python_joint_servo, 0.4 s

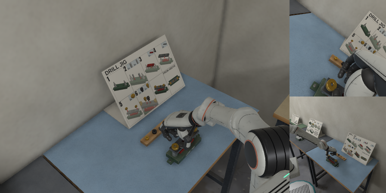R joints 19 8 120 38 36 -84, 589 -75 63, -1 0 -100, 94 34 -1, 18, tips 22 39 154, 24 94 156, 9 62 105, -14 58 93, -30 55 84. Torso joints 472. Base. Camera -99 388 1082, 67 -32 -67, -47 -88 -4
arm.servo_j([0.328, 0.137, 2.094, 0.655, 0.623, -1.467])
arm.gripper.move(0.018)
arm.move_thumb(0.022, 0.039, 0.154)
arm.move_index(0.024, 0.094, 0.156)
arm.move_middle(0.009, 0.062, 0.105)
arm.move_ring(-0.014, 0.058, 0.093)
arm.move_little(-0.030, 0.055, 0.084)
torso.move(0.472)
base.move(0.000, 0.000, 0.000)

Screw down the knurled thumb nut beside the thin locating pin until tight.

arm.servo_j([0.323, 0.076, 2.174, 0.697, 0.602, -1.497])
arm.move_thumb(0.026, 0.039, 0.155)
arm.move_index(0.024, 0.093, 0.156)
arm.move_middle(0.009, 0.061, 0.105)
base.move(0.000, 0.000, 0.001)
